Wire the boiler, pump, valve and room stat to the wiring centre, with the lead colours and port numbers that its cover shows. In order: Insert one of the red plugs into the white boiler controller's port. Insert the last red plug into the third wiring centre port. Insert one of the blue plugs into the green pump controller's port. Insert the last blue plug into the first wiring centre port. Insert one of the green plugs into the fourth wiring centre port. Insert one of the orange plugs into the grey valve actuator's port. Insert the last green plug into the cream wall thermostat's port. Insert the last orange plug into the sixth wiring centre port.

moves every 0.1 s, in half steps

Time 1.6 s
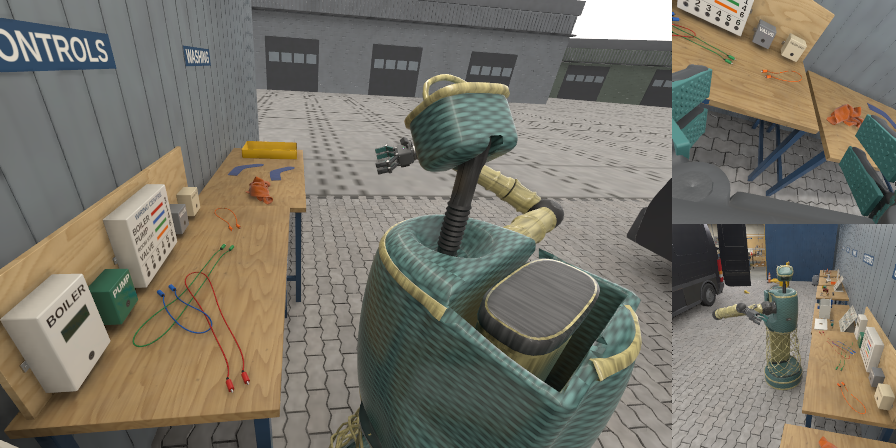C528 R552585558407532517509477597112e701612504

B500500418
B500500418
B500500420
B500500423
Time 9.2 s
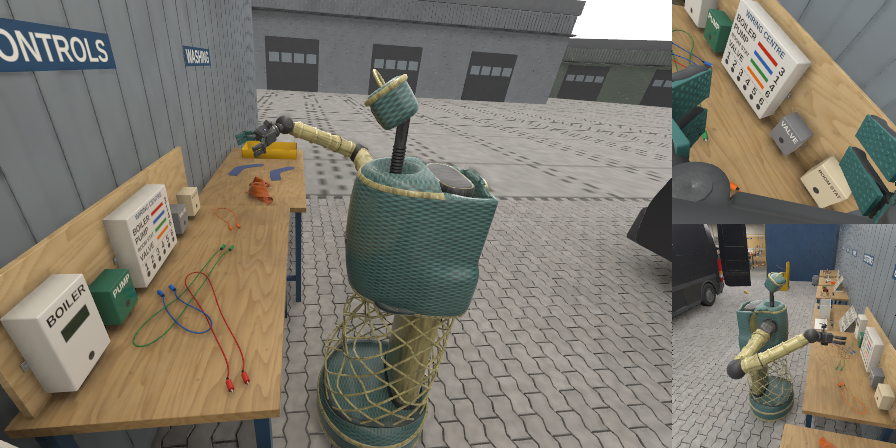C528 R402585584434533433425477562112e538610680

B501500519
R503498501 B500500513
R503498501 B500500507
hold
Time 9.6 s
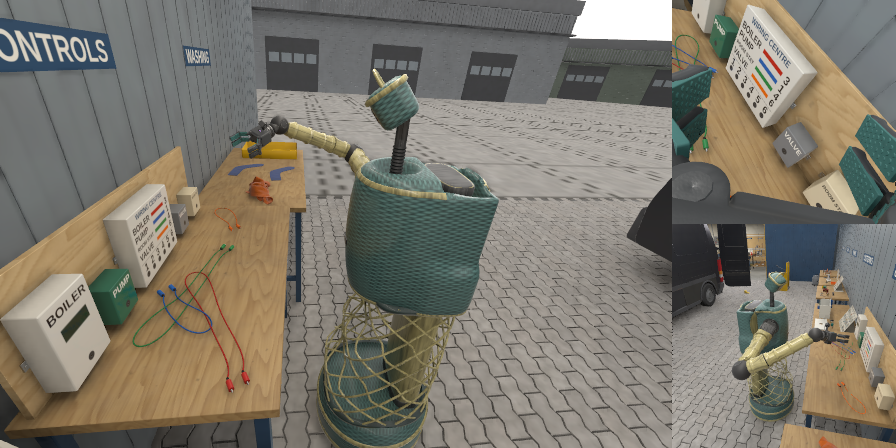C528 R399585579436533430423477560112e531611678

hold
R500500496500500500460
R505506481500498500460
R509512462502496499460
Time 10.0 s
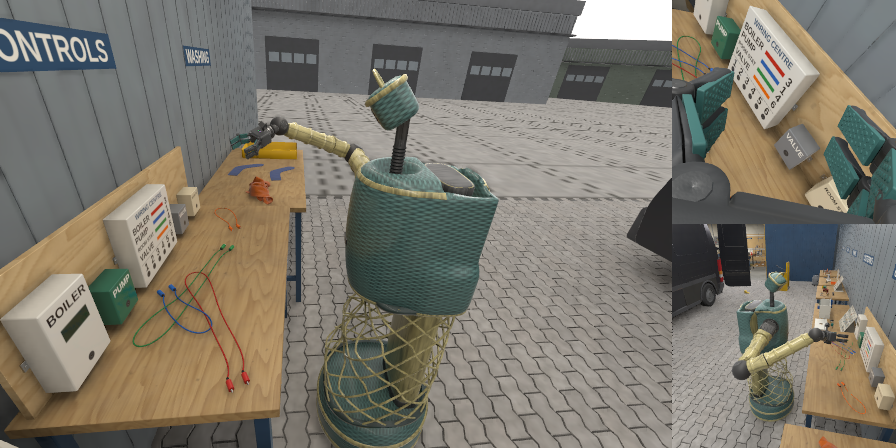C528 R400586576437533430423477559075e530611678

R512522439502494496460
R516528418502490496478
R518532407506488494500
R521534403509488492500e459438487
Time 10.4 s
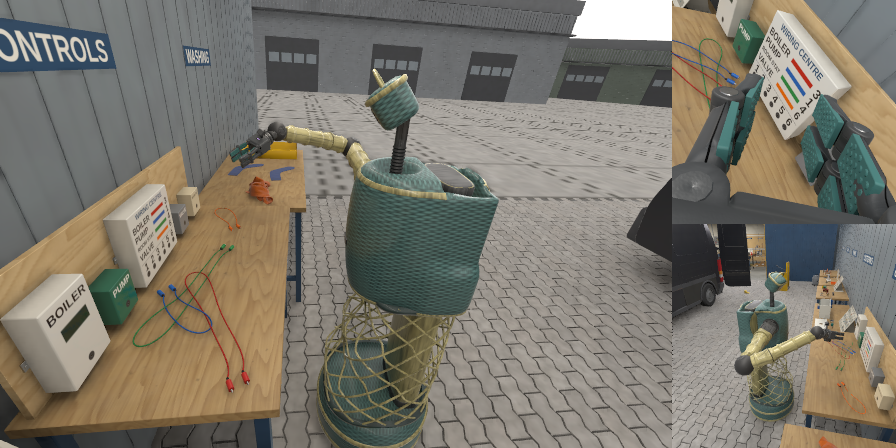C528 R402592561442536427418478554046e526602677

R520534401511486491500e449434482
R519536400513484490500e443422476
R519534400513484490500
R519532400514482489500
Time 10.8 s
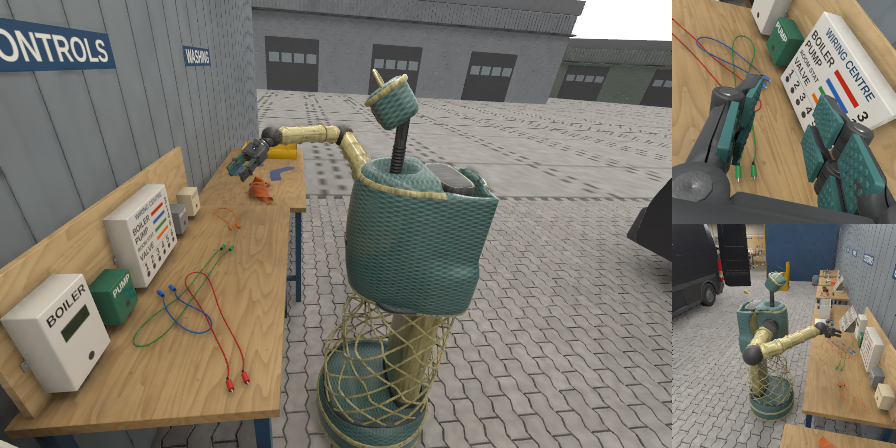C528 R406599540453547425412480542046e513585672

R519534400516482488500
R517534401517482490500
R520534401517482490500
R521532403518482491500
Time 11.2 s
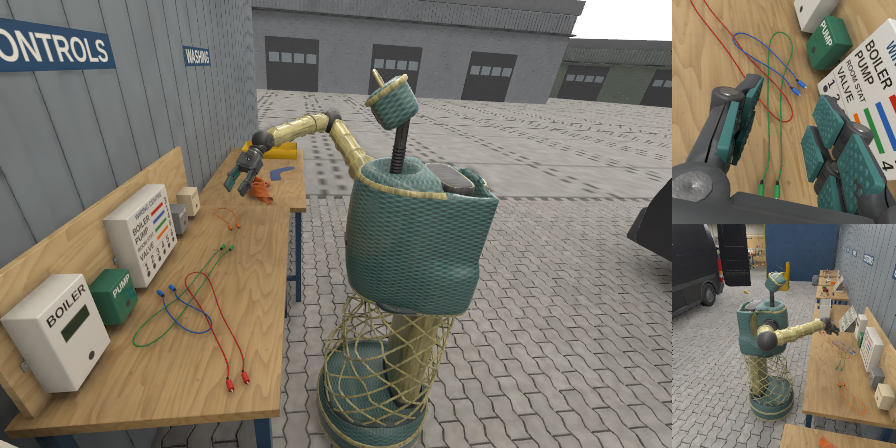C528 R410607518468560426405484527046e496566659

R519534404516480492500
R520534401515480493500
R520536401512480493500
R521534403510480494500e422458414
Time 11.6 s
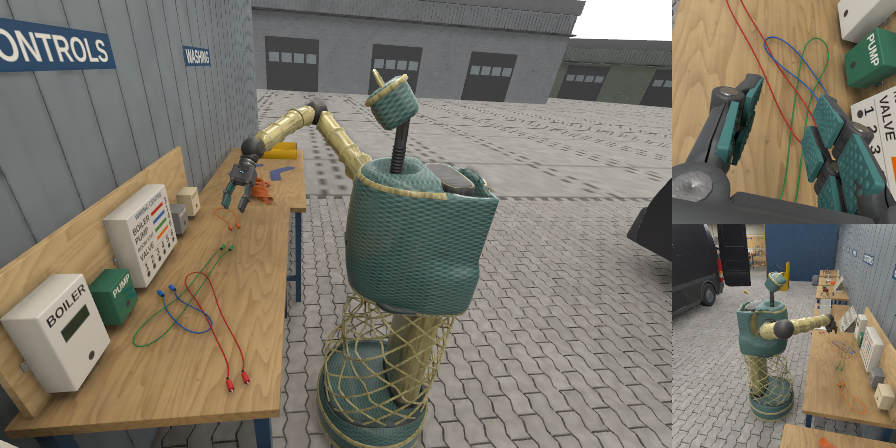C528 R415616494485571431401487509046e478553642

R519534404510480497500e424468413
R521534403507480496500e423484416
R522536405504480495500
R522536405501480497500
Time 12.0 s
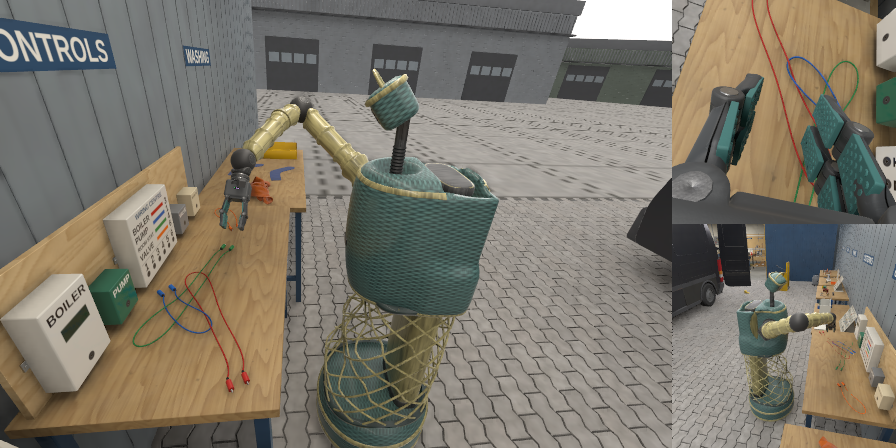C528 R420624472497575433401490493046e461548623

R522536405496480498500
R521536403493480497500
R522538405490478495500e426552428
R520538406487478494500e427566434
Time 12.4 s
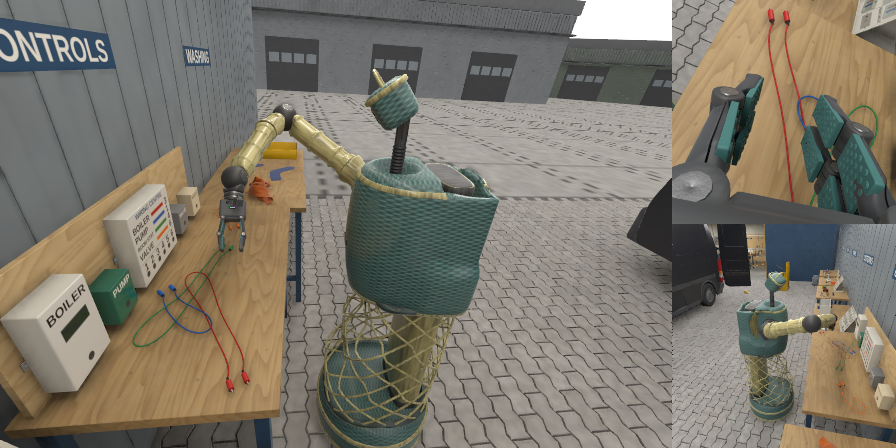C528 R425632451511571431403493477046e444555606

R520536406484480493500
R520538406484480493500
R517538405483482491500
R516538404480482491500
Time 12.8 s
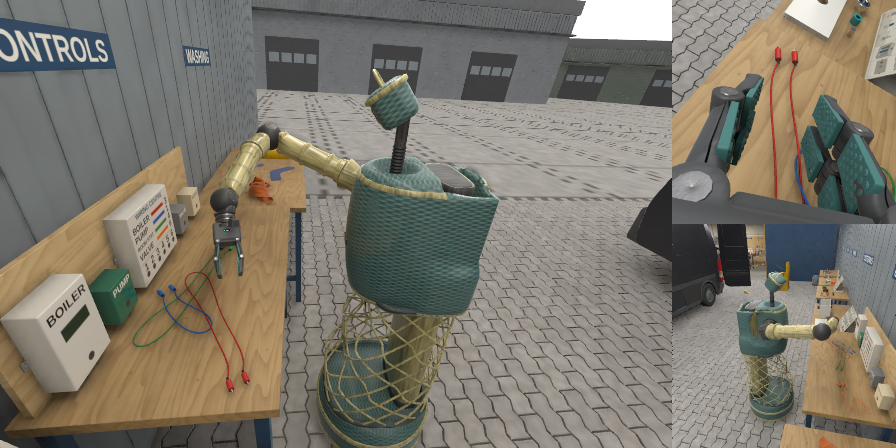C528 R429640433524563427406495465046e429575591

R517538405479482489500e448624433
R517540405481482488500e455628426
R517540405481482488500e464626421
R517540405484484489500
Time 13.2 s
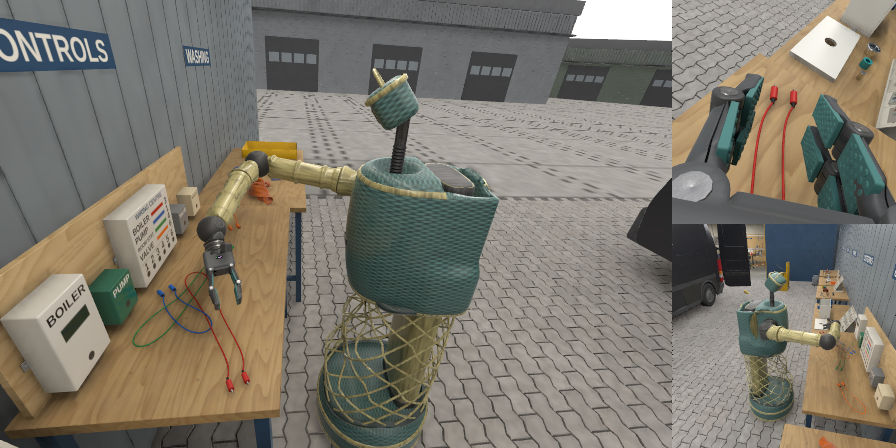C528 R433648411540550423412497452046e419601574

R518540407487486489500
R517544408488486491500
R515550413490488492500
R514554419493490492500e504580414
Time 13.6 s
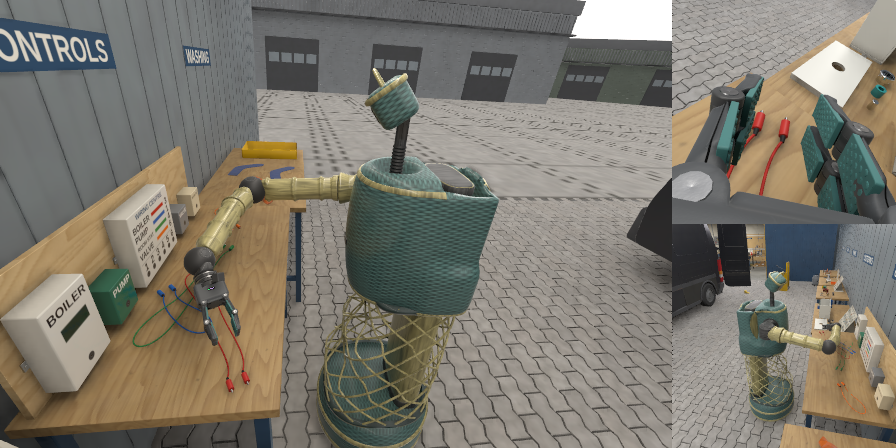C528 R437659389553540425419500442046e416624554

R514552435495492496500e506558429
R511550453496494498500
R504542476499496498500
R501530490
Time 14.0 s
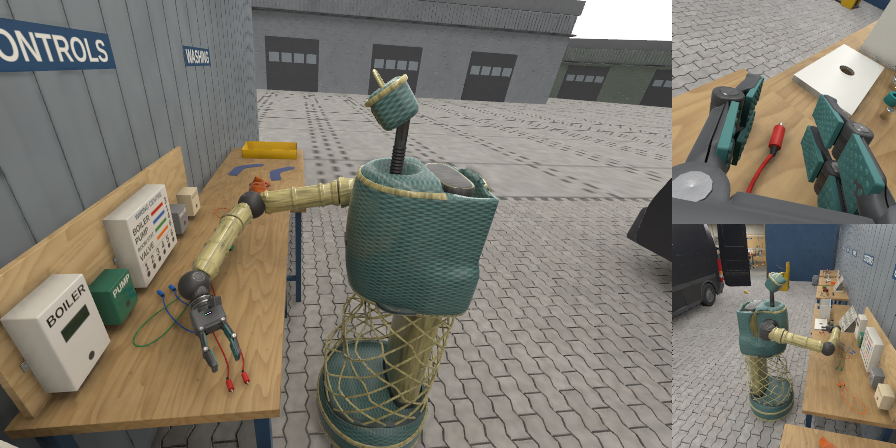C528 R439668380557537427421500438046e418636541

R501516497
hold
hold
hold
R503506493500502500484
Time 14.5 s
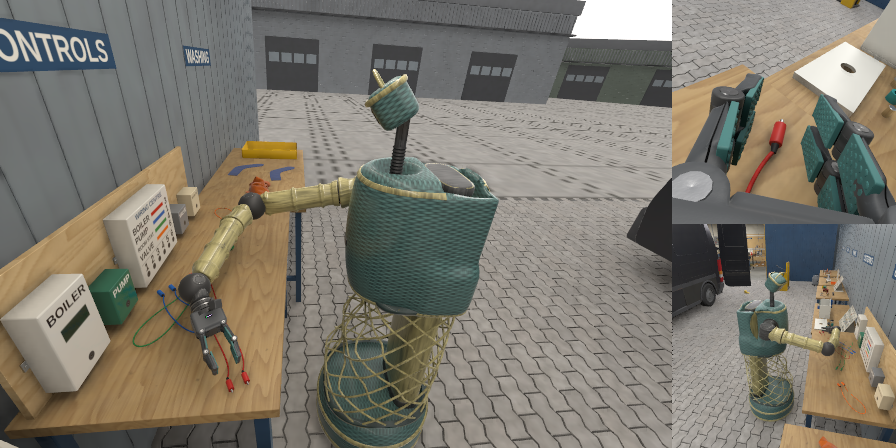C528 R439670380557537427421500438046e418637541

R504514488500504500500
R507526481500508500500
R507534481501510502500
R508532486501508502500
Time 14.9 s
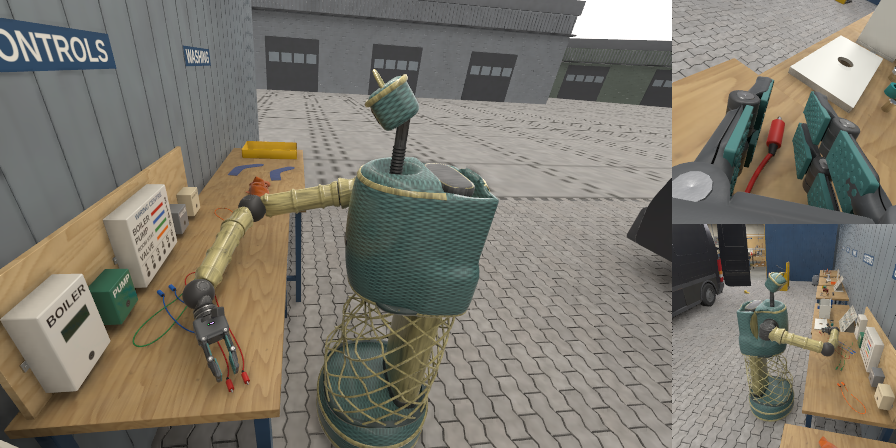C528 R440676376553538424418500442030e419639539

R503526493500506500500
R501520497e502508499
R500514500e501502497
R500506500
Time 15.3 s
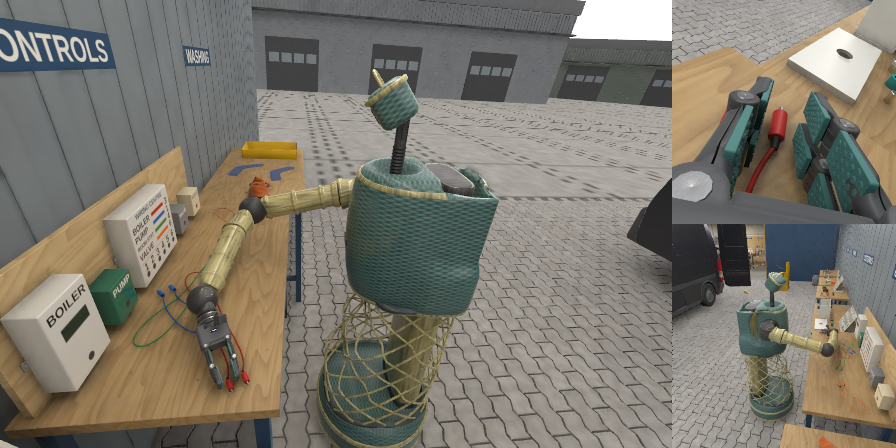C528 R440680375551538423417500444030e419641539

R502506499
hold
R502506499500500500490
R502506499500500500490
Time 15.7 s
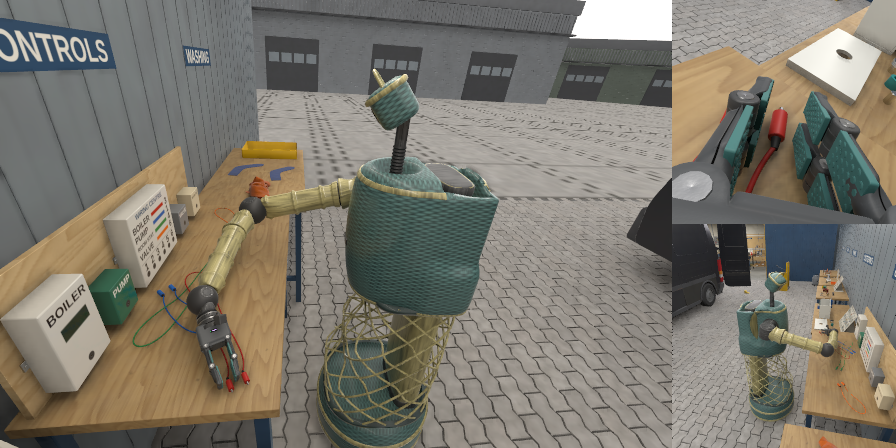C528 R440680375551537423417500444030e419641539

R502506499501500502490
R499506498501500502490
R499506498500500500490
R499506498500500500493
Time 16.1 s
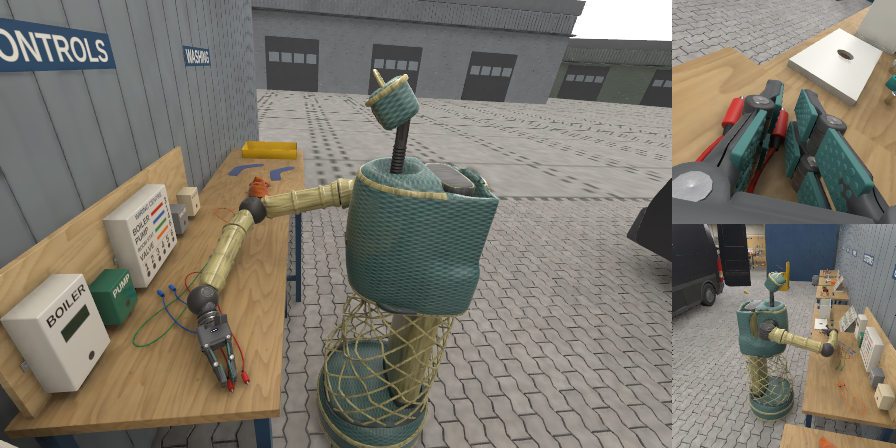C528 R441680375552537423417500444014e419641539

R497506499501500502493
R497506499501500502493
hold
hold
R497488499
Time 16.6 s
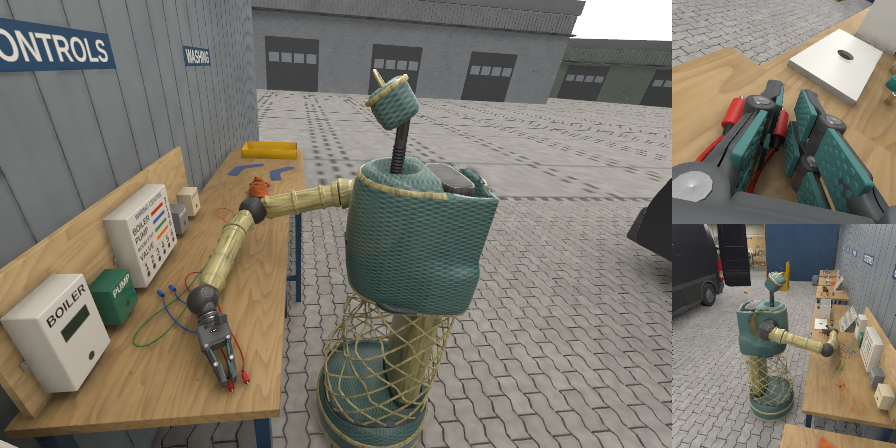C528 R441680375552537423417500444014e419641538

R496470500503502501500
R491452501507512503500
R488446500511522507500
R486452499519524512500e488354491
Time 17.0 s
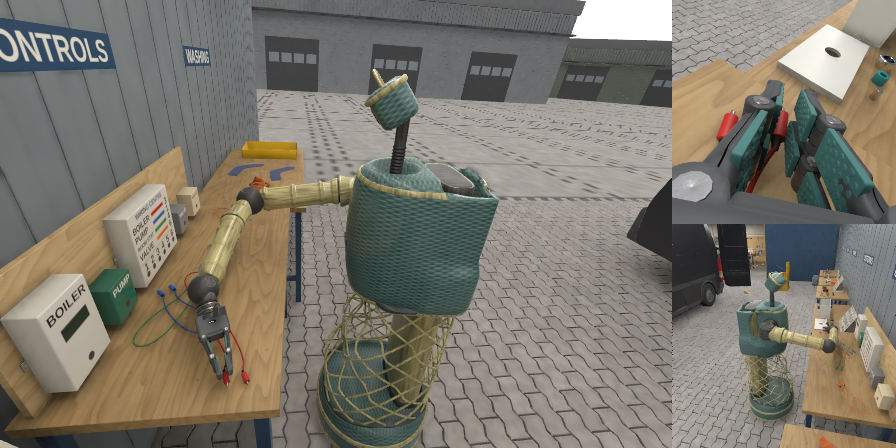C528 R439671375544542421412500452014e417627540

R485462495524524513500e497348476
R482472494529524513500e509346464
R482476497531522512500e520350455
R481478495530522510500
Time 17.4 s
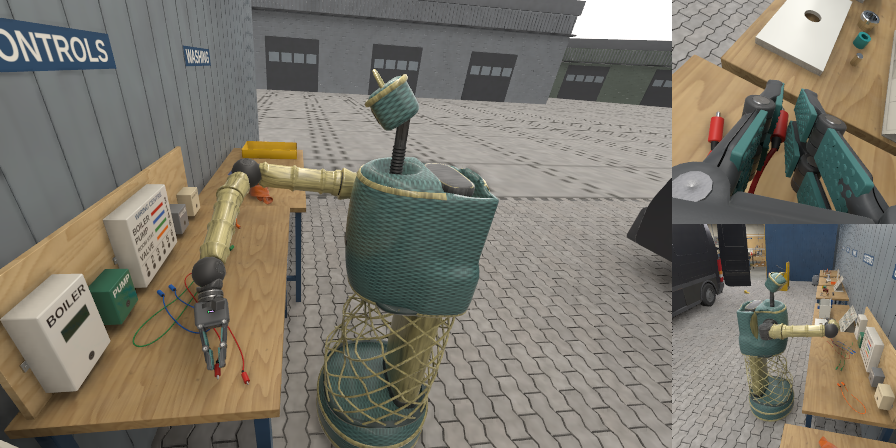C528 R436665375528559424406500466014e418595533

R479484496530522510500
R479488496531522509500
R478488495532522506500
R476488496532522506500
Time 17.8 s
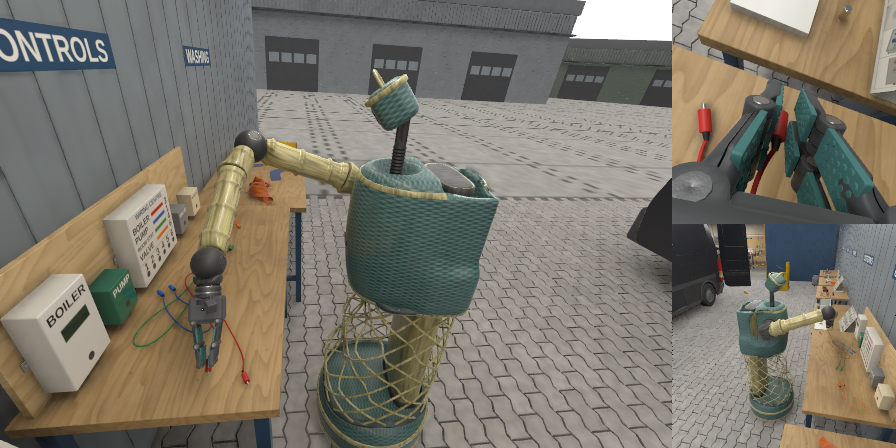C528 R431662374511578438401500483014e428566518

R476492496531522505500
R478494495530524503500
R476496496530524503500
R472496496529524501500
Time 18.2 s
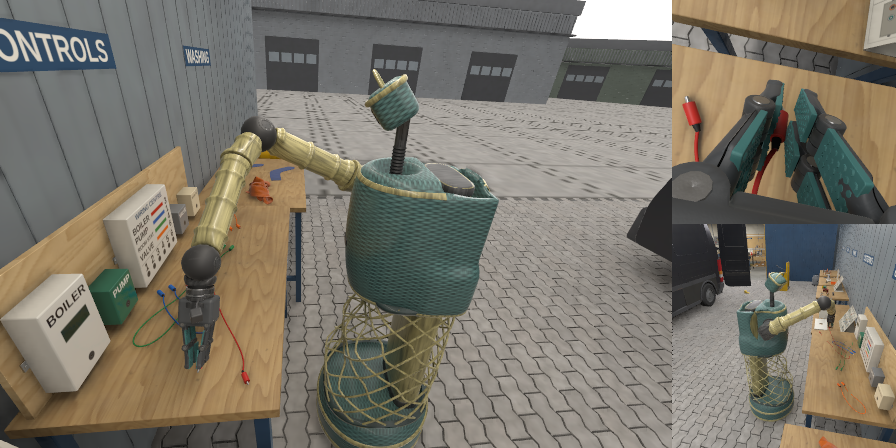C528 R425661373500590456400500501014e440553504

R470498497527526498500e520502453
R467498499524528497500e501524467
R463500501522530498500e499528471
R463502504520534498500e495532477
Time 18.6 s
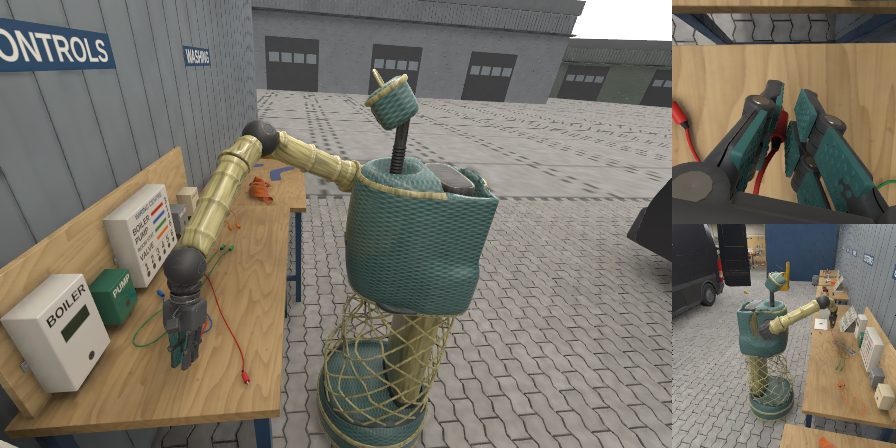C528 R418661373494597475402500522014e442556495

R463502504514536496500e498526480
R459500506506536499500e503508486
R459500509498536501500e497504499
R461498512493536504500e490504515
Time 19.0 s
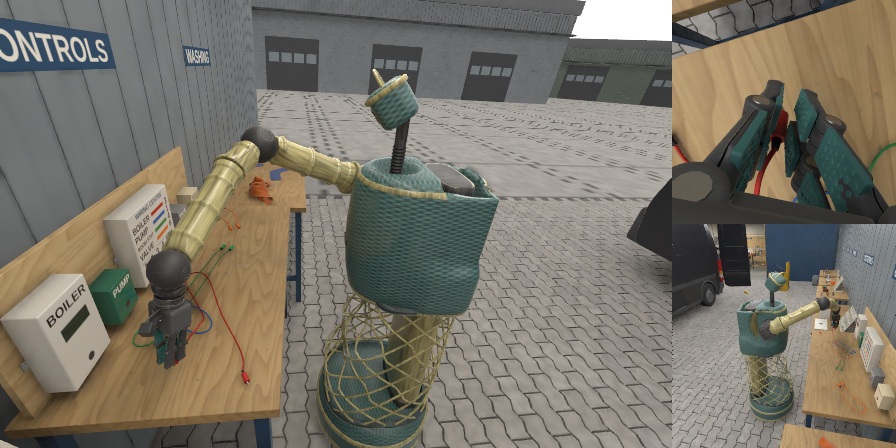C528 R409661374490598482412500548014e441560493

R463500513489534509500e498488515
R467498511485532514500
R470496511482530516500
R473496514483528518500e514466512
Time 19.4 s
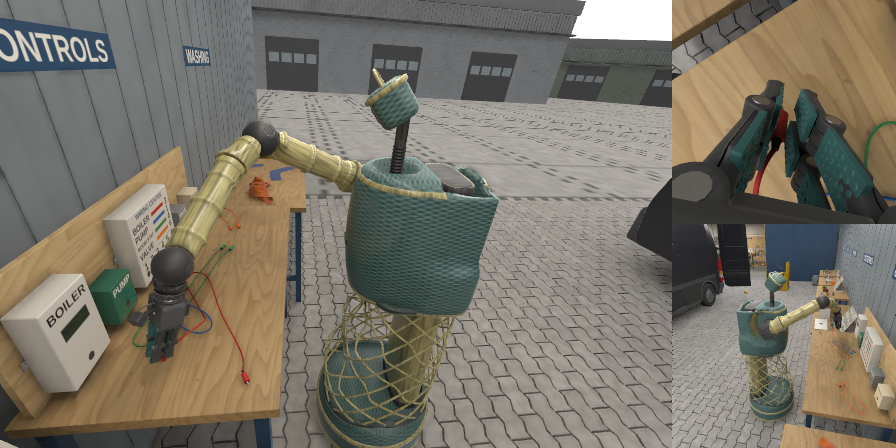C528 R401661376477594476427500568014e443554495

R473498514482526520500e507478515
R474498511480524521500e506480510
R479498508481522523500e508482505
R482498509482522525500e507488500
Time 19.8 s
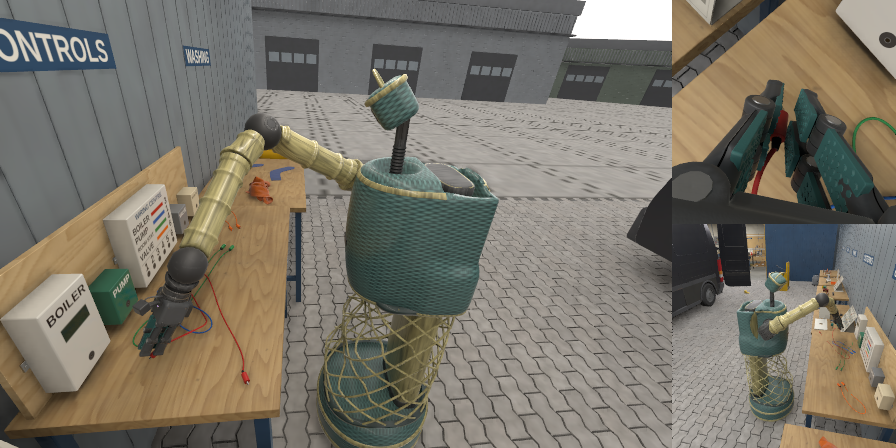C528 R396660379458585469440500580014e444550498

R482500509483524526500e502498499
R482500509483522526500e489516502
R481502507484522528500e476534507
R481502507485522530500e467552508
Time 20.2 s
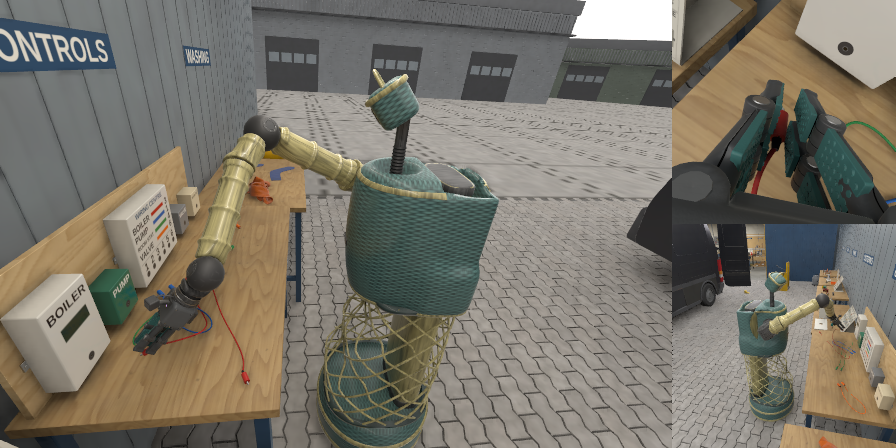C528 R392660381440573468453500588014e442553499

R481504504486522532500e464564506
R481506504488522531500e463574501
R480508505490522530500e466580495
R475512506492524529500e475582485
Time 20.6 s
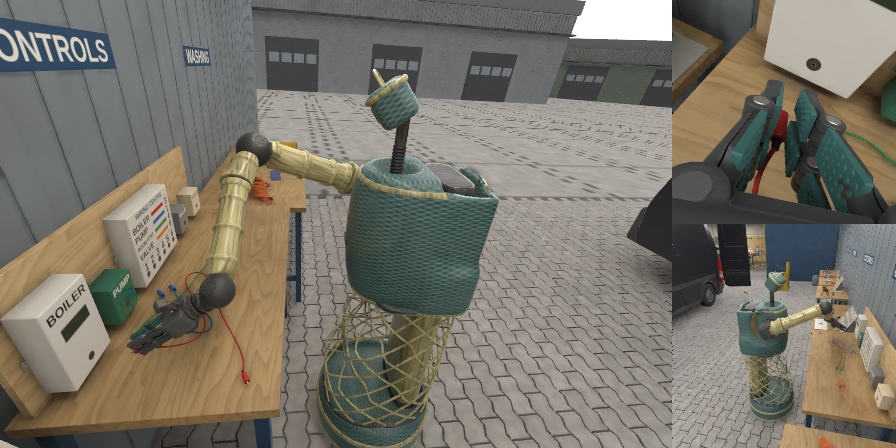C528 R388661382421555473468500595014e434568500

R471514506493524527500e482580478
R469516503495522522500e485578479
R471520501498520515500e489572481
R475520501500514507500e493552485
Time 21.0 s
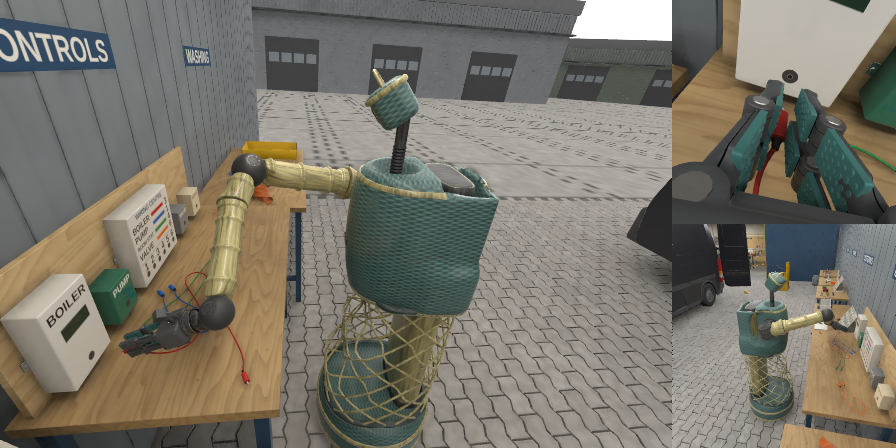C528 R382664383409539485484500599014e430585496

R481518500
R490508499
hold
hold
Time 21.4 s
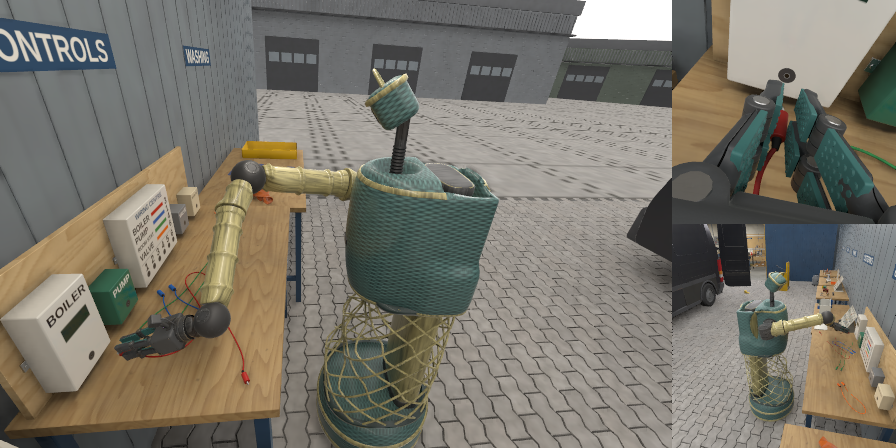C528 R378667382408538489488500599014e430588495

R490500499
R477502497
R467504496
R461504498
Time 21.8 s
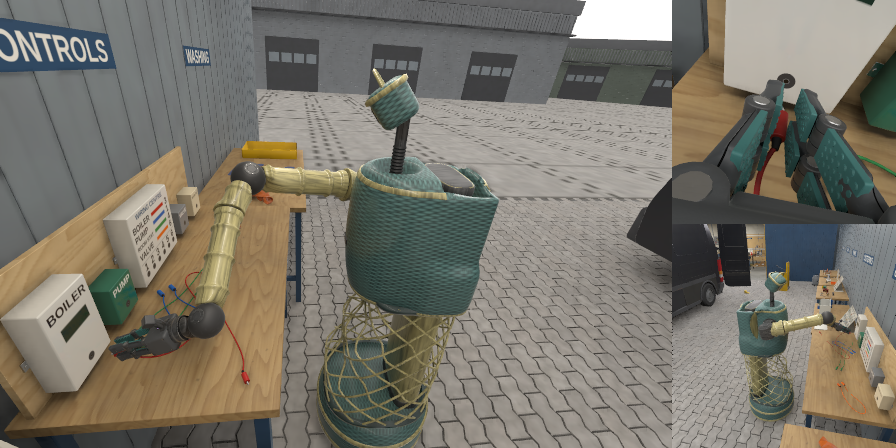C528 R374668382408538489488500599014e430590495

R464502498
R472500496
R477500497
R482500497
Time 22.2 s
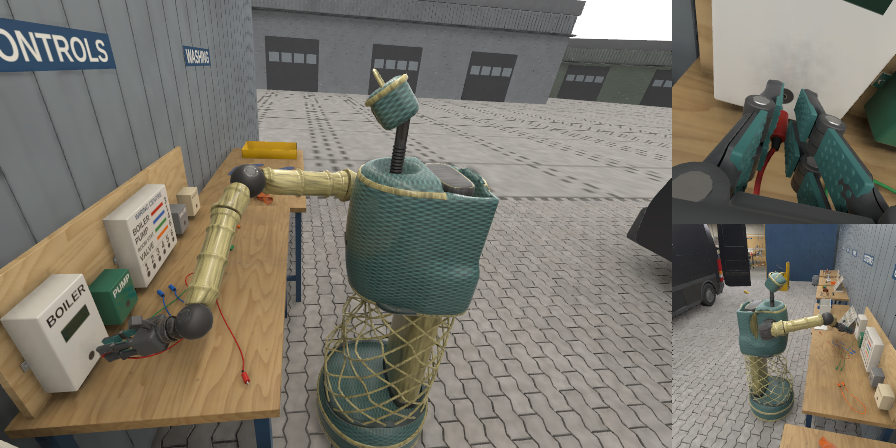C528 R367668381408538489488500599014e429592495

R485498498
R487498498
R490500499
R490500499
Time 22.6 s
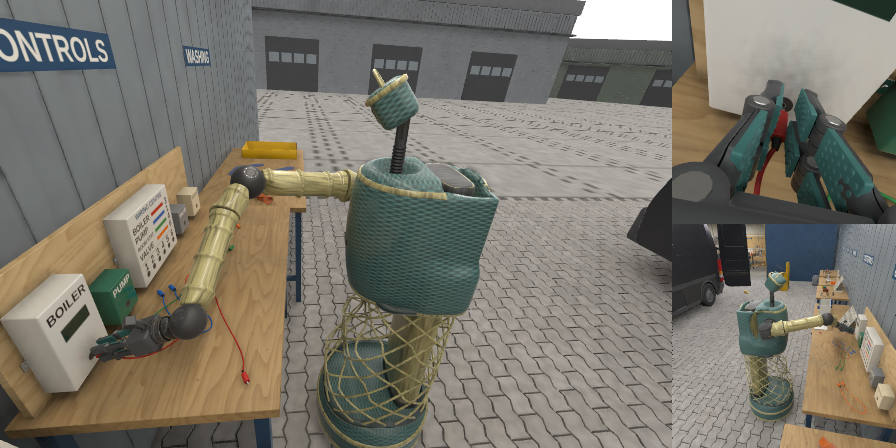C528 R364668381408538489488500599014e429593494

R490500499
R490498499
R488500500
R485500498501500502500
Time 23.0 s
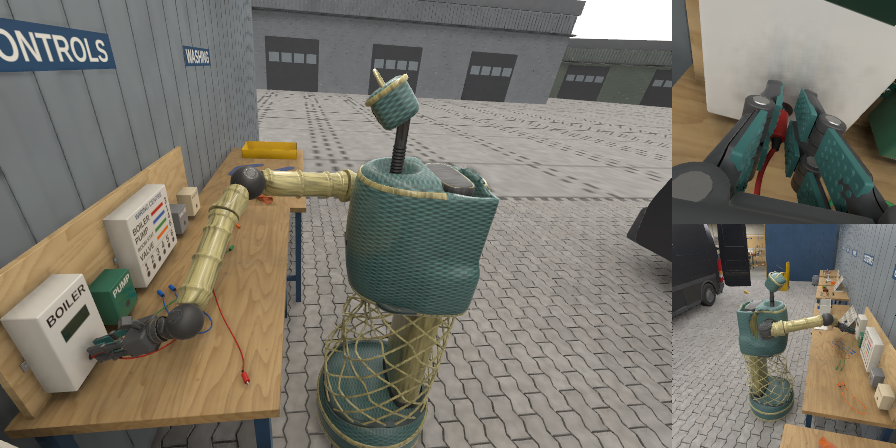C528 R362668381408538489488500599014e429593494

R482500497500500504500
R477500497
R477500497
R480502498e495518508
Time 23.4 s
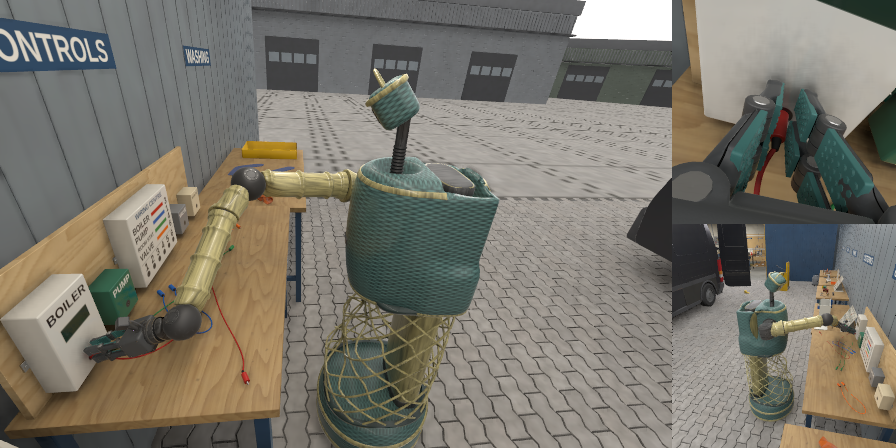C528 R361668380408538490488499599014e430594494

R480502498499500505500e495522503
hold
hold
hold
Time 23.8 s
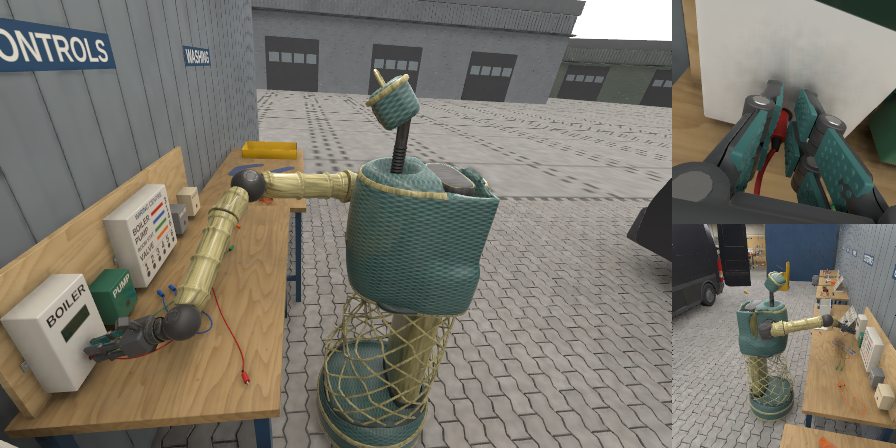C528 R360668380408538490489499599014e429596494

R484502500
R488500500498498501500
R494500501
R498500501500500500500
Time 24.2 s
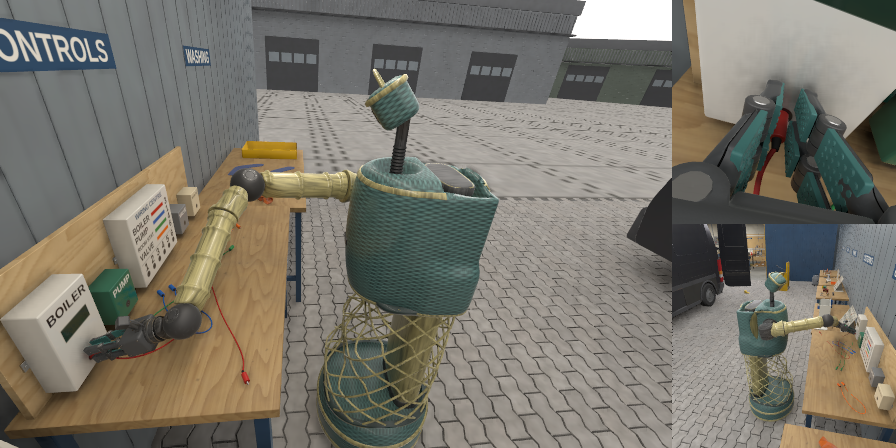C528 R360668380408538489487500599014e428596495

R502500499
hold
hold
R502500499500500500516
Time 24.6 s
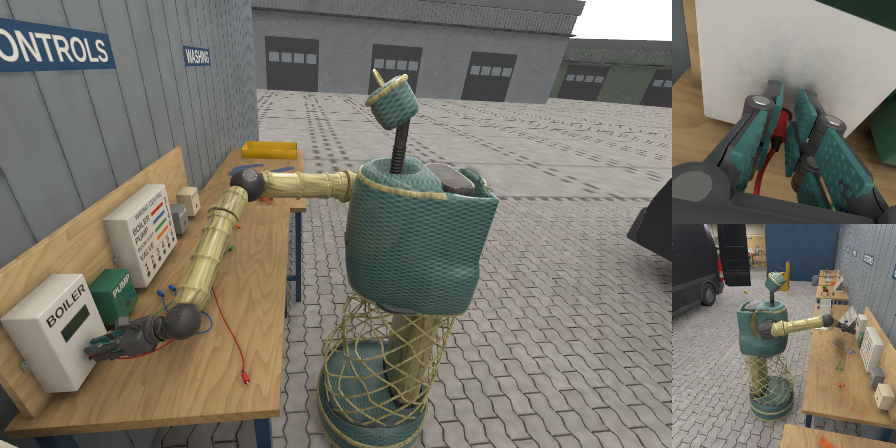C528 R360668380408538489488499599014e429596495

hold
hold
hold
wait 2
R514490503
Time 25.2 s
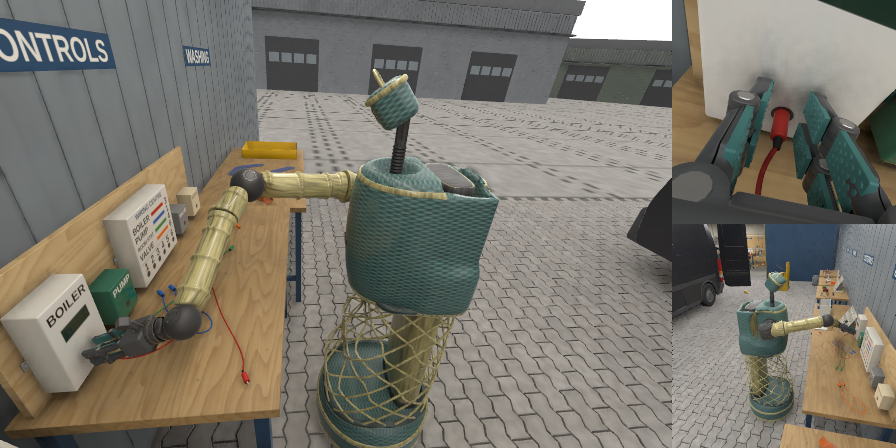C528 R361668380408538489488499599030e429596495

R530480507499498498500
R552470508499488498500
R567468506501478497500
R570472504503470493500
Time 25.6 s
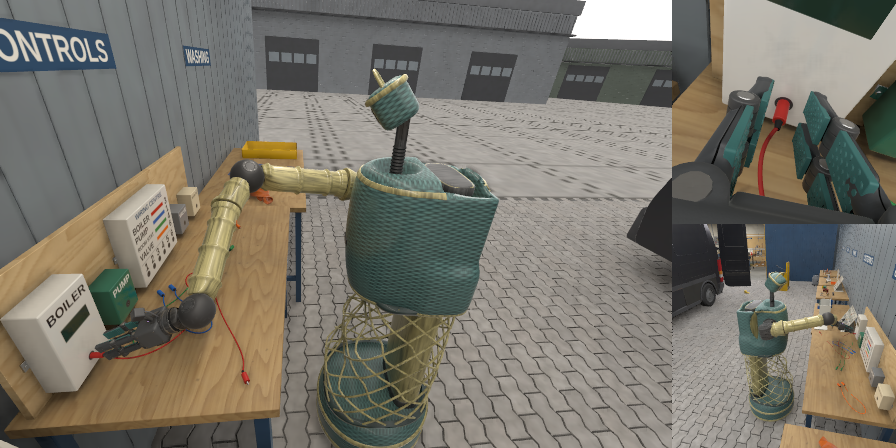C528 R371662382410539481479500598030e427588501

R565480503504466491500
R558486502503464489500
R553490503504464488500
R550492502507462489500
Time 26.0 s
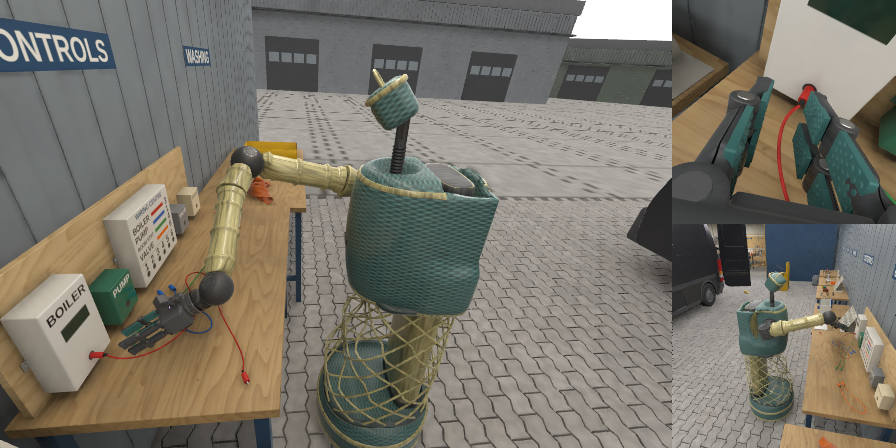C528 R385659382421546460455500589030e425580514

R548496502507462489500e495470550
R545496501505464490500e497472546
R547498500506462491500e499476540
R547502497506462491500e499478538
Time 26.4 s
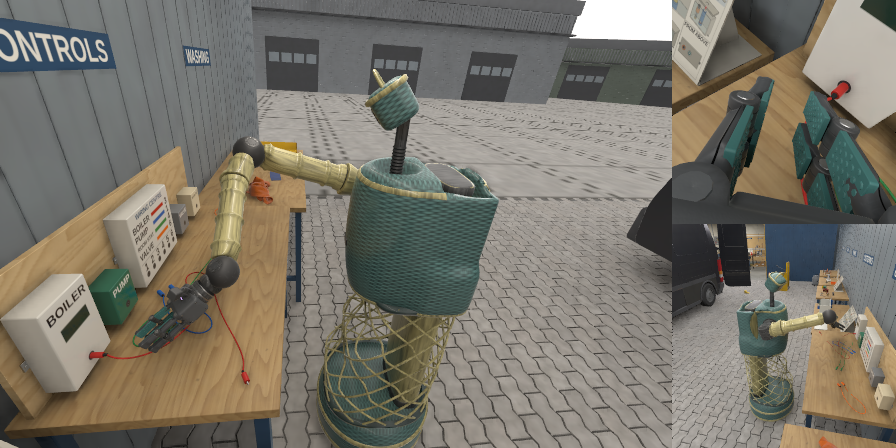C528 R395658383438553442432499573030e424574524

R544500499506462494500e500478535
R546502498504460495500e501480529
R547504500502460496500
R547504500503462498500
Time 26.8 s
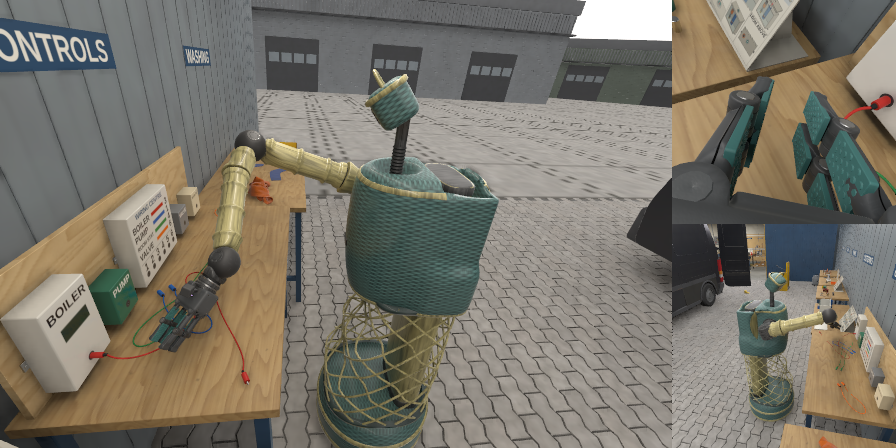C528 R405658382458557429414500551030e424570530

R547502500502462499500
R547502500499460498500
R545504501497460499500
R547506500496460500500
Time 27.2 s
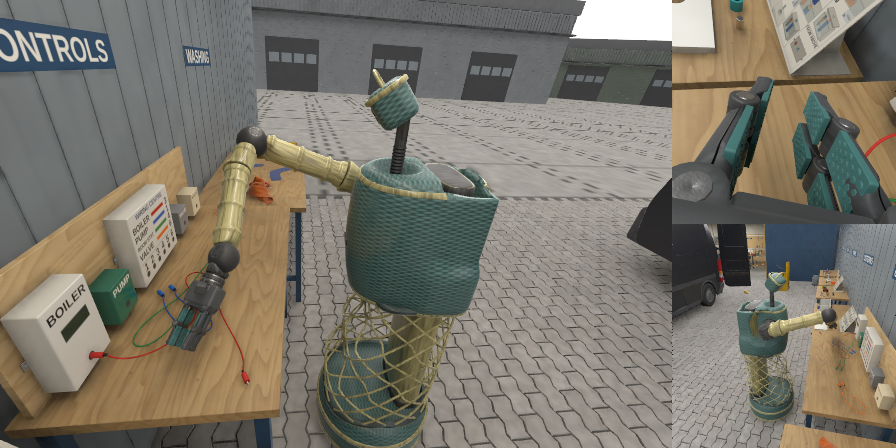C528 R415659383480556420403500524030e425568534

R549506500494462501500
R548504502493462500500
R546504503490462499500
R548506502490462499500
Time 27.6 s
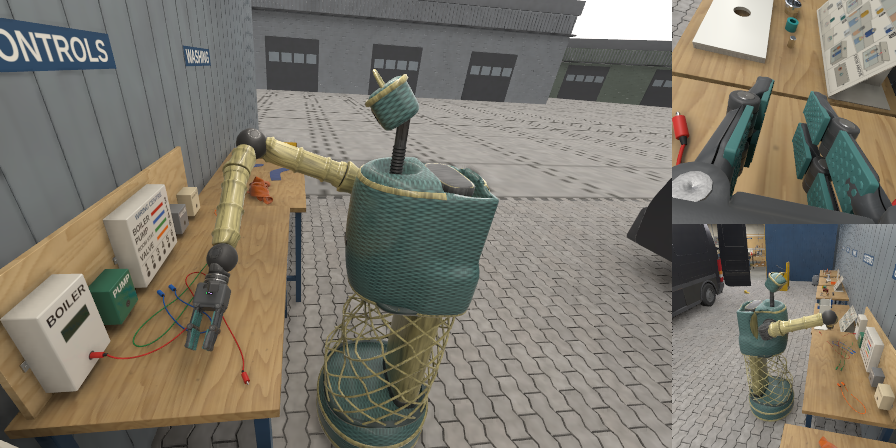C528 R426659383503551414400500496030e423572538

R549508503489462497500
R552510501489464497500
R552514501489464497500
R553518503490464495500
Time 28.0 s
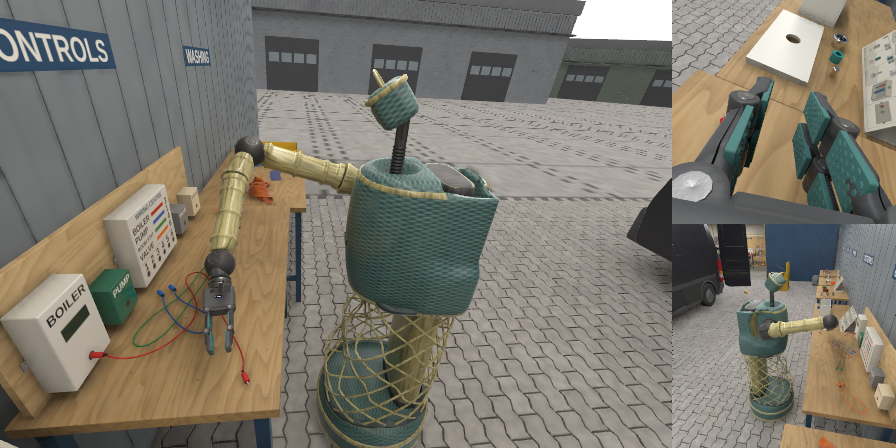C528 R437661384527544415405500469030e421579539

R553522503490466495500
R548528502493470497500
R538532501496474498500
R524532497496482498500e495536480
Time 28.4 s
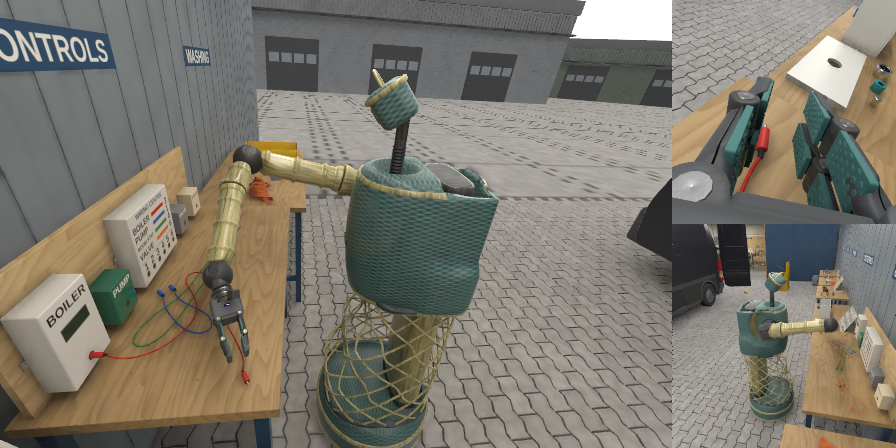C528 R447667384548538421414500448030e419586535

R512528500499488498500e495528489
R503514501
R502504499
hold
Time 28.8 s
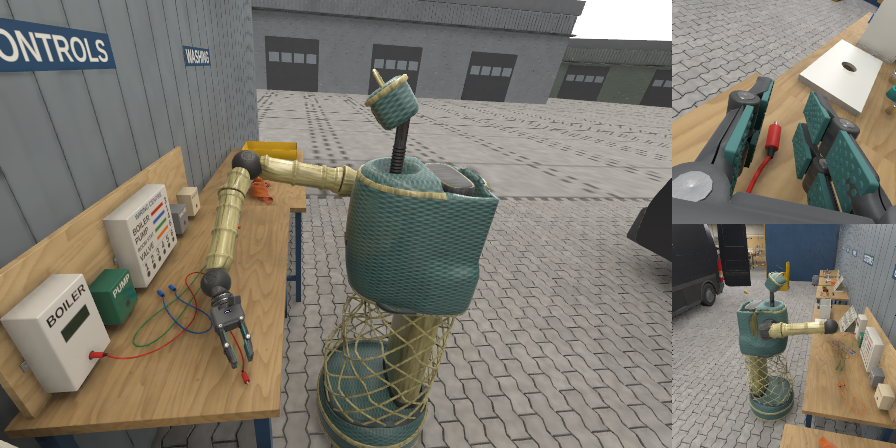C528 R449671384552538423417500444030e419590533

hold
R503512493
R506524487
R506534487
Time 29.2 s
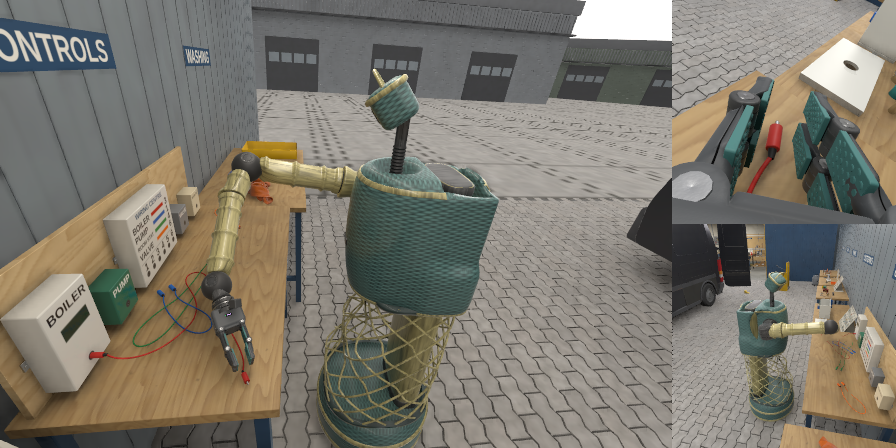C528 R450674383552538423417500444030e418592531

R501538495498500501500
R500530500
R500518500500500500500
R502510499
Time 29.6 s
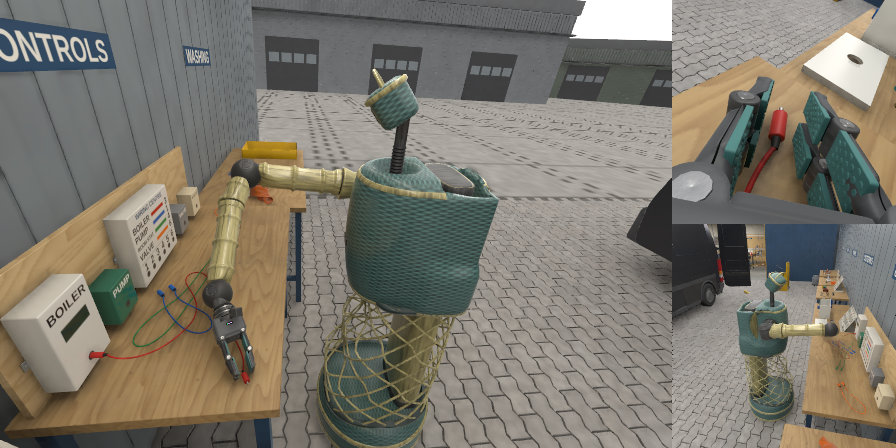C528 R450680382552537423417500444030e418598530

hold
R502502499500500500470
hold
hold
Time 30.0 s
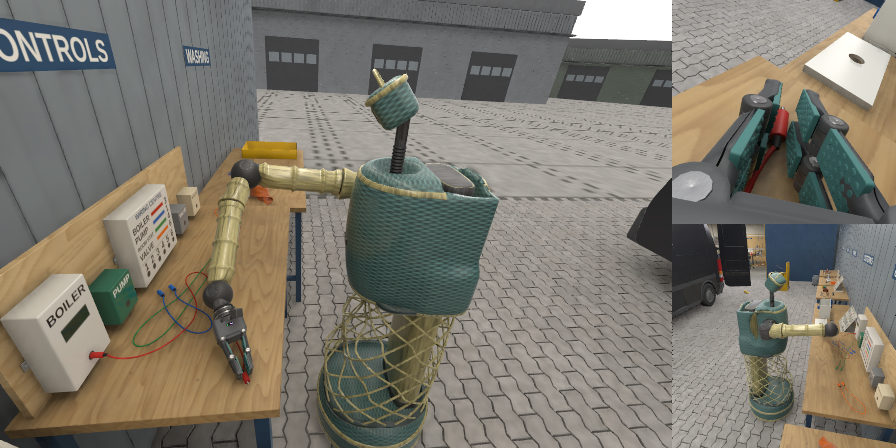C528 R450680382552537423417500444014e418598530

hold
hold
hold
R498484501
R496464505501502502500
